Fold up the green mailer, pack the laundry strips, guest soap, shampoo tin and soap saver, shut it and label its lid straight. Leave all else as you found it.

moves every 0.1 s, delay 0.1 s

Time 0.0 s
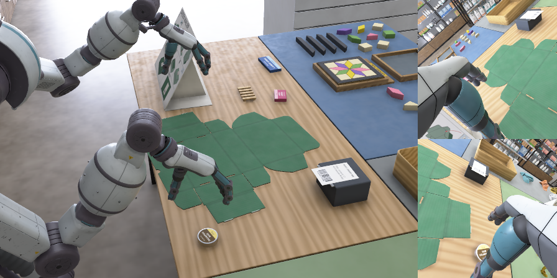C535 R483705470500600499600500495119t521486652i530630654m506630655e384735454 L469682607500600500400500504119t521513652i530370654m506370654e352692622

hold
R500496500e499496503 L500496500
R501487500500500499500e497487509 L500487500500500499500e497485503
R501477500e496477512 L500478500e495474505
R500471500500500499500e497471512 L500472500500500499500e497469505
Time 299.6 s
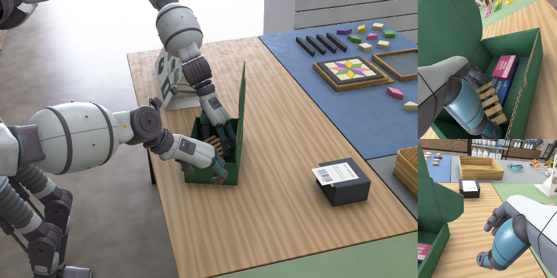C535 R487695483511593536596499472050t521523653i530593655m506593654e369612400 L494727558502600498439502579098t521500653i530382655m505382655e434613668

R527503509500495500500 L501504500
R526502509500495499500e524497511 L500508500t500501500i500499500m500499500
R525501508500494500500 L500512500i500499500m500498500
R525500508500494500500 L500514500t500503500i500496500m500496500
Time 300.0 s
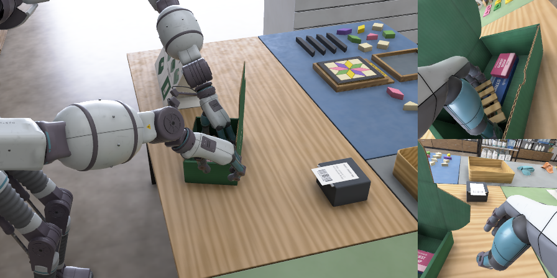C535 R498696487507593537598500480050t521523653i530593655m506593654e379612405 L494730558501600498439502579101t521502653i530381655m505380655e434615668

R523503510500495500500 L499515500t500506500i500495500m500495500
R516503522 L499515501t501506500
R507502533500499499500e519503511 Lt502507500
R497500532 Lt502507499m501495500
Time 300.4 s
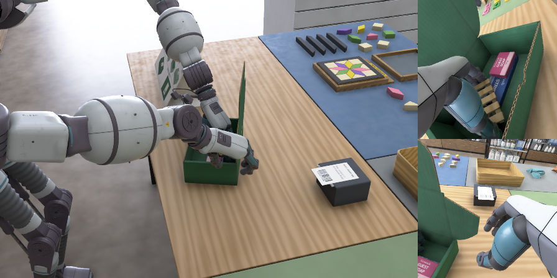C535 R505696495505593537599500486050t521523653i530593655m506593654e389612410 L495731557502600499439502579107t520505654i530375655m505379654e434616666

R487499523 Lt503507499m501494500
R478501513499500496500
R474505508499500492500 Lt502506499m500494501
R474507511499500489500 Lt502506499
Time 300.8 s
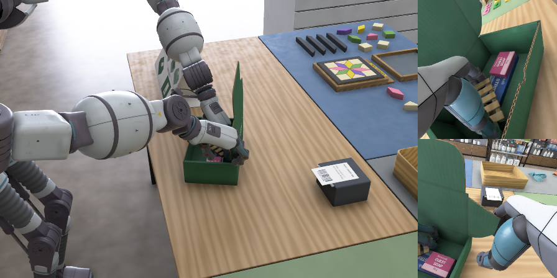C535 R498697503509593536599496486051t521523653i530595655m506593654e390614411 L495731558502600499439502579110t521507654i530375655m506378654e434616666

R477508518499499487500 Lt502506499m500493501
R484506525497500485500i500496499e494521499 Lm501492501
R492503530495500484500e506521506 Lt503505499
R502500531495499484500i501495499 Lm501492500
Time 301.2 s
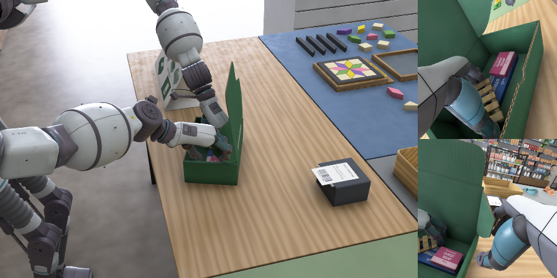C535 R490699510528590532596475486051t521523653i529595655m506593654e383622408 L494731558503600498439503579113t521509653i530375655m506377654e434617667

R511500529495498485500 Lt503504499m500492500
R518500526495498486500
R523502522496499487500
R526504517496500488500e519517517
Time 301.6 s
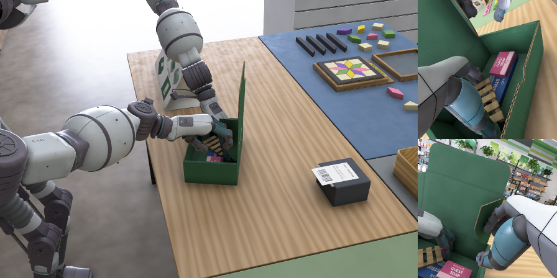C535 R495699521546584527588454490048t521523653i530590654m506593654e390632413 L494731558502600498439503579114t521510653i530375655m506374654e434617667

R528506512497500489500i501502501e518515517
R530507508498500491500i501503501e516514516 Lt503503499
R529509505499501494500i500504501e513514514
R522506502500501496500e509509510 Lm500497501
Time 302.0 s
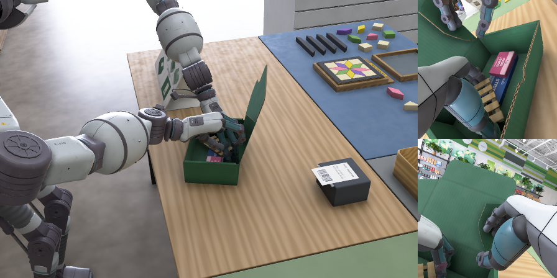C535 R506701526558578523581442491048t521523653i531591655m505591654e397638420 L494731558502600498439503579115t521510653i530375655m506373654e434617667

R512504500500500499500m501503501
R493501497501499503500m501505502 Lt503502500m500498501
R475498495501499506500 Lm500499501
R467497494501499508500m500504501e483486483
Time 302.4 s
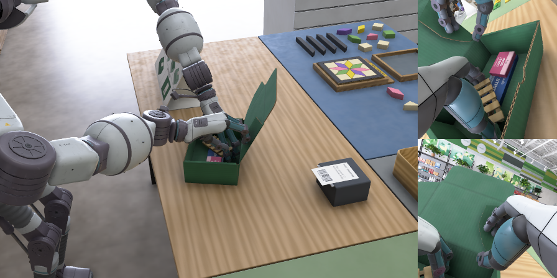C535 R504701525557578524582443491050t521523653i530593655m506594655e396639420 L495731558502600498440503580115t522510653i530375655m506373655e434617667

R466496495502499509500e483484483 Lt502499500m499498500
R466496494502499508500m500499500e481486483 Lt500495501i500502500m500501500
R465498493502500508500e480488484 Lt500490502i500505501m500503500
R465499492503500507500e478489484 Lt500488503i500506502m500504501
